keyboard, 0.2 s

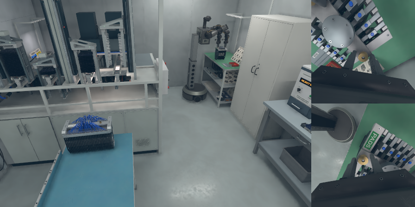R 1293 986 3962, 0 100 0, 67 0 74, 40. L 1453 987 3981, 0 100 0, 71 0 70, 40. Base. Camera 1252, 0 51 86, 100 1 0

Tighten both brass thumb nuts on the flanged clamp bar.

R> f1 q24 L> d1 q24
